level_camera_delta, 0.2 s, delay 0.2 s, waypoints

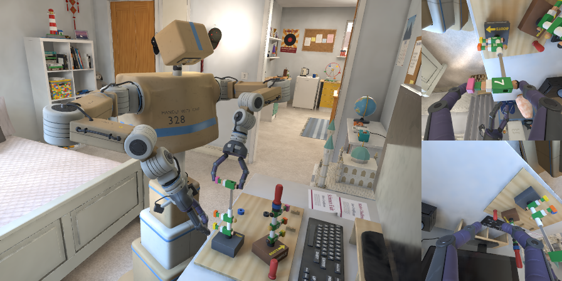R 9 484 655, 56 83 7, -13 0 99, 36, tips 0 -26 146, 0 26 147. L 80 451 870, -24 87 -43, 87 -1 -50, 89, tips 0 57 146, 0 -48 146. Base. Camera 1464, 2 33 95, 100 -5 0

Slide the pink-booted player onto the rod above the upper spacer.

R501500500499499500499t500500500i500501500 L500550500500500500485t500479500i500529497 B500500500
